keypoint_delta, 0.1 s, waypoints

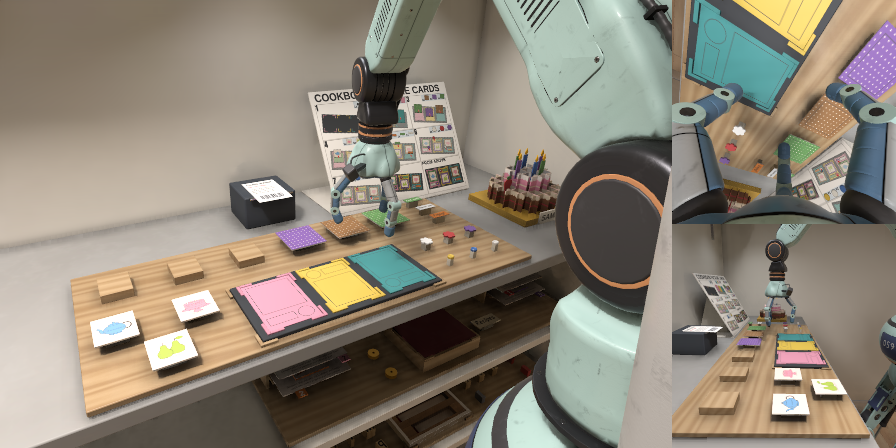R 74 367 785, 0 100 -1, -51 1 86, 102, tips 0 -59 147, 51 30 147, -51 30 147. Base. Camera 460, 1 44 90, 100 -2 0

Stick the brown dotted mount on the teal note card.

R477501545502501498496499505t500500500i500500500m499501500 B500500500
